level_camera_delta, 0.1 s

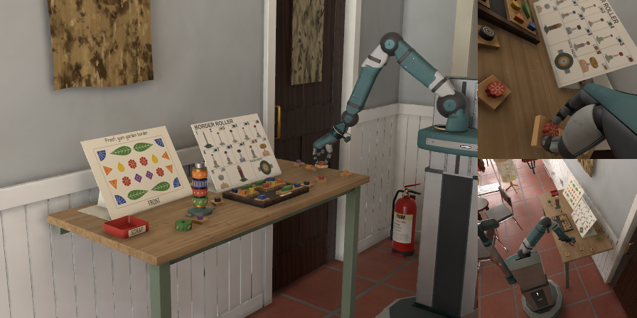R 373 606 2577, 3 97 24, -99 -1 14, 10, tips 15 29 124, 16 65 125, 7 44 70. Base. Camera 674, 0 23 97, 100 0 0

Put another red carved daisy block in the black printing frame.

R451492474499492500490t500503499i500497499m500500500 B500500500
